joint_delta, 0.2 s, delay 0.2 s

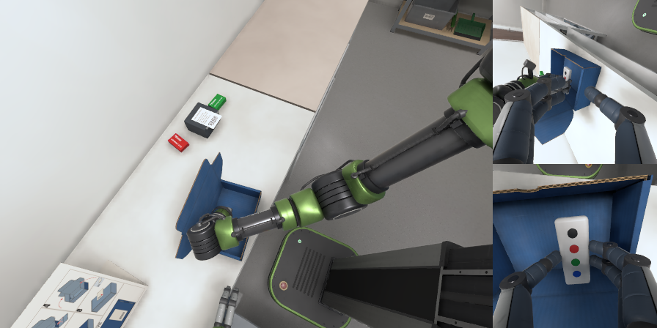R joints -41 22 65 -34 -108 -61, 478 53 83, 0 0 -100, -14 99 1, 35, tips 0 -26 145, 12 26 146, -12 26 147. L joints 30 -15 116 16 -106 -103, 359 221 172, 19 -81 -56, -14 54 -83, 26, tips 0 22 146, 12 -21 147, -12 -21 146. Torso joints 805. Base. Camera 323 132 903, 21 -37 -91, -90 -43 -4

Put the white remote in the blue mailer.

R499523386513575553485t500510497i500492498m500493498 L500500500500500500501t500500500i500499500m500500501
